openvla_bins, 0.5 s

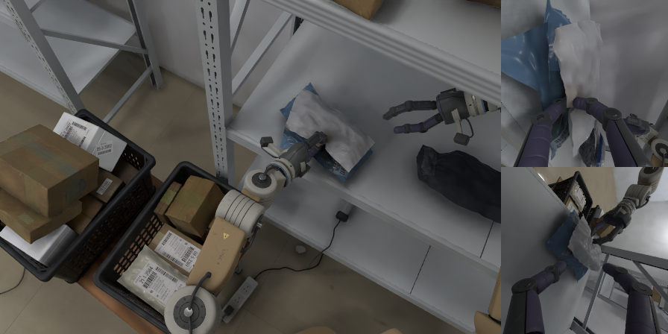R 321 -98 986, -84 22 50, -55 -33 -77, 56, tips 0 -36 146, 0 36 146. L 169 -69 1035, 65 -50 58, 22 -61 -76, 0, tips 0 -10 139, 0 -21 150. Camera 1536, 2 -43 -90

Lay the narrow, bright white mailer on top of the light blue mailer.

128 128 128 128 128 128 113 128 128 128 128 128 128 128 129 130 129 128 128 0 128 128 128 128 128 128
